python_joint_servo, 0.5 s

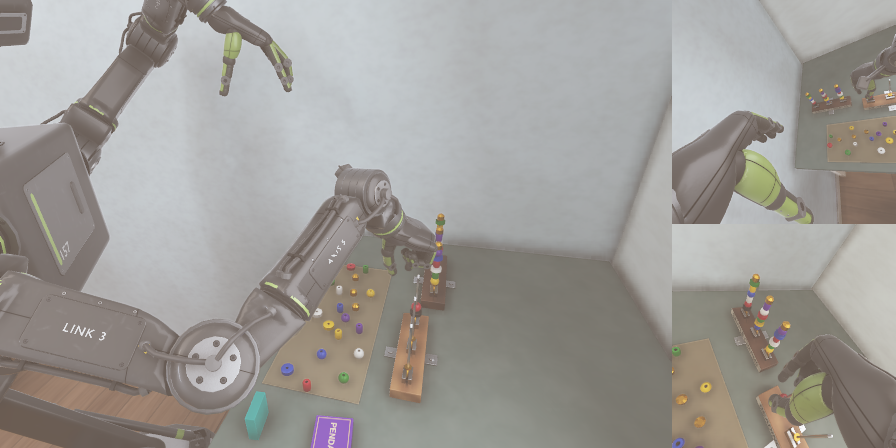R joints 66 19 -46 75 45 -78 32, 639 -80 136, -3 17 -99, 99 17 0, 9, tips 16 30 125, 15 64 126, 7 44 74, -10 40 66, -21 39 60. L joints 137 39 -89 101 -81 96 -117, 425 141 438, 0 0 -100, -100 0 0, 96, tips 15 12 123, 21 -106 124, 4 -106 125, -13 -107 122, -28 -104 102. Torso joints 373. Base. Camera 393 -632 544, 19 86 -47, 97 -24 -4
right.servo_j([1.145, 0.324, -0.810, 1.315, 0.781, -1.365, 0.565])
right.gripper.move(0.009)
right.move_thumb(0.016, 0.030, 0.125)
right.move_index(0.015, 0.064, 0.126)
right.move_middle(0.007, 0.044, 0.074)
right.move_ring(-0.010, 0.040, 0.066)
right.move_little(-0.021, 0.039, 0.060)
left.servo_j([2.392, 0.689, -1.555, 1.771, -1.413, 1.668, -2.049])
left.gripper.move(0.096)
left.move_thumb(0.015, 0.012, 0.123)
left.move_index(0.021, -0.106, 0.124)
left.move_middle(0.004, -0.106, 0.125)
left.move_ring(-0.013, -0.107, 0.122)
left.move_little(-0.028, -0.104, 0.102)
torso.move(0.373)
base.move(0.000, 0.000, 0.000)

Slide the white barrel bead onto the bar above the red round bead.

right.servo_j([1.018, 0.241, -0.934, 1.517, 0.611, -1.391, 0.828])
right.move_thumb(0.015, 0.030, 0.125)
left.servo_j([2.393, 0.688, -1.555, 1.768, -1.412, 1.669, -2.051])
torso.move(0.372)
